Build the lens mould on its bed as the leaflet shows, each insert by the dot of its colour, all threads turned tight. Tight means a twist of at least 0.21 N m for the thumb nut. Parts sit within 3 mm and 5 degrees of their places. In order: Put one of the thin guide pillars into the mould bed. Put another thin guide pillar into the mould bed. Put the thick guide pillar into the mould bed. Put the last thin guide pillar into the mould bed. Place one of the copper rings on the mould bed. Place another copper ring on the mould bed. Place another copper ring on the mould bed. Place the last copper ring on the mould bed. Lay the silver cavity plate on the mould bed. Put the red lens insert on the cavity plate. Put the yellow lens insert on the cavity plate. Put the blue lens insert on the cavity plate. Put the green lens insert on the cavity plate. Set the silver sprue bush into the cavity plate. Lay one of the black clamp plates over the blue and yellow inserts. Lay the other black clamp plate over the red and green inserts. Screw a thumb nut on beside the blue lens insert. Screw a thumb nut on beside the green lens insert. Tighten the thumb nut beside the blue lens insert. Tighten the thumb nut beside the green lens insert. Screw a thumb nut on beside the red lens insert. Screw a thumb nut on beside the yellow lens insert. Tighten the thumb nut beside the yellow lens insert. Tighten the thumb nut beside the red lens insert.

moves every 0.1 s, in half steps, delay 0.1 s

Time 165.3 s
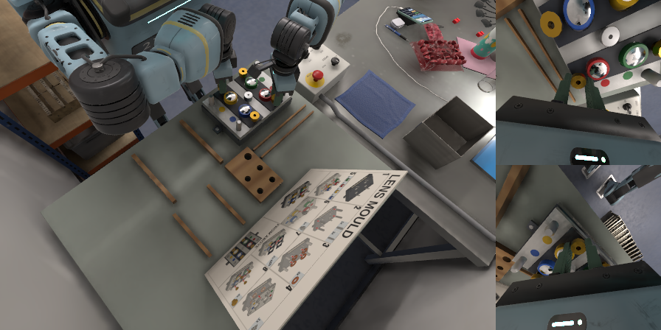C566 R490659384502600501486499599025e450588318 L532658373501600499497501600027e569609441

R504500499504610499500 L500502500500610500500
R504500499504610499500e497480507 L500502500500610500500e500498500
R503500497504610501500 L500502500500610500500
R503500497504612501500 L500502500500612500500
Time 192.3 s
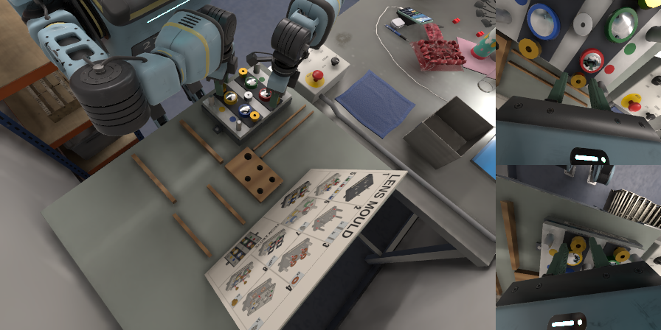C566 R490659384502600502528498596040e450588318 L532658373500600499538501592040e569610441

R498488500 L500488500
R498472500 L500474500
R498450499 L502452501e500470502
R494432493e477460499 L507432504e502462508
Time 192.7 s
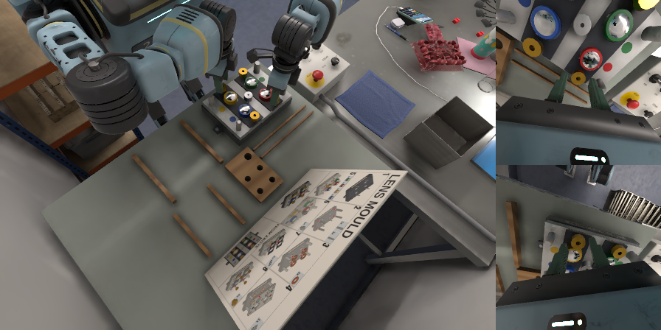C566 R490655384502600502528498596040e450587318 L532654373500600499538501592040e569609441

R483424479e460458489 L522424515e505460519
R471426464e444464478 L537428526
R462438453 L549436534
R460450452 L551450535
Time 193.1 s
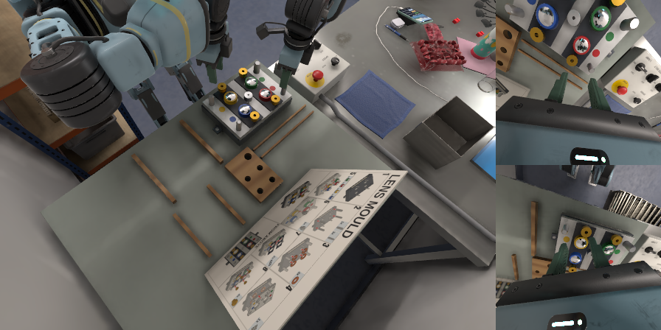C566 R486639378503600502528498596040e441579315 L538638377500600499538501592040e570600445

R471466462 L541466527
R480478474 L527478518e504482526
R488488484e485496495 L515488511e500476518
R494494493e491500496 L507492504e499480513
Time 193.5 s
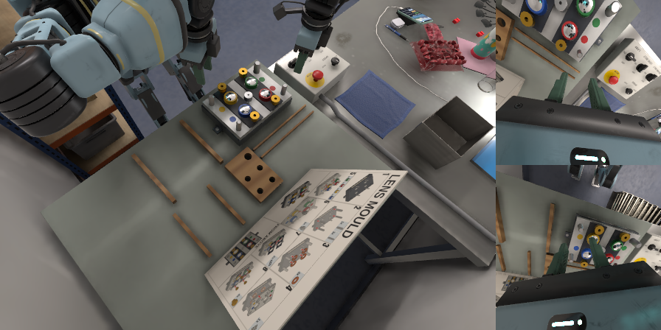C566 R480632370503600502528498596040e430576310 L545631383500600499538501592040e572597453

L502498501e499490506
R500498498
R502498500
hold
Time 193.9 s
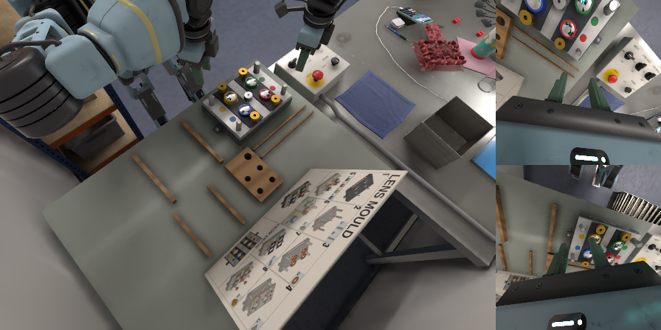C566 R479632369502600502528498596040e429576310 L546631383500600499538501592040e571594454

hold
hold
hold
hold
